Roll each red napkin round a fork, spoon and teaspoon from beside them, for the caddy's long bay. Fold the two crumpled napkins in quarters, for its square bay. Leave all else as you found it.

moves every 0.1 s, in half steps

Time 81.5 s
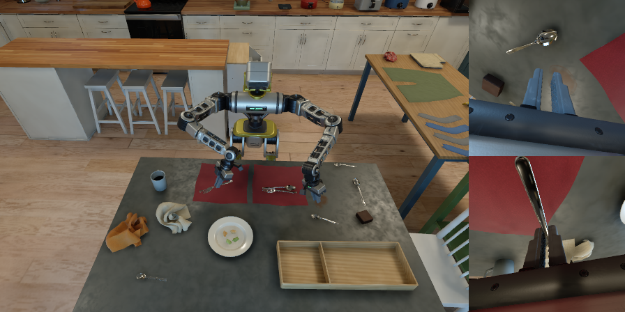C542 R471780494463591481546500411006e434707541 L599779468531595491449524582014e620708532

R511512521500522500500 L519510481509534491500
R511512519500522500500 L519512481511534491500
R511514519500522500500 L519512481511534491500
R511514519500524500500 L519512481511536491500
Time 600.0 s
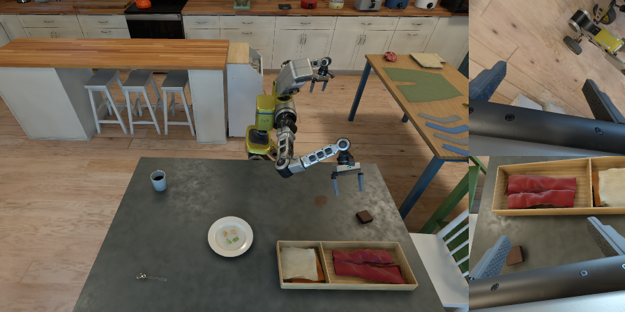C542 R624740449513574434402499480110e558741490 L647760706486598485413481454110e595731747

R500500500
hold
hold
hold
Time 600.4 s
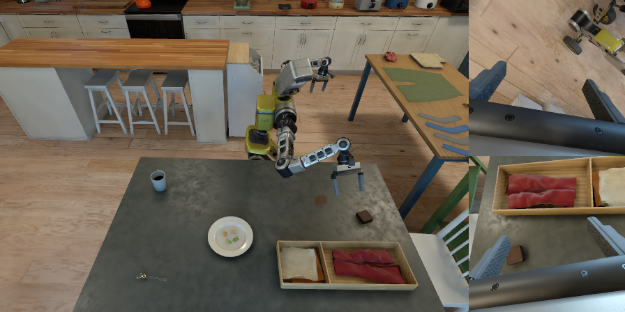C542 R624740449513574434402500480110e558741490 L647760706486598485413481454110e595731747

hold
hold
hold
hold
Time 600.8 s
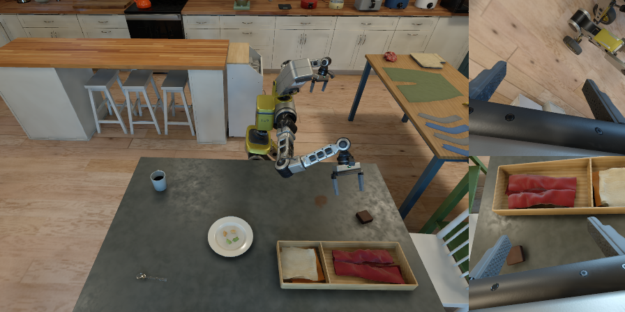C542 R624740449513574434402500480110e558741490 L647760706486598485413481454110e595731747

done
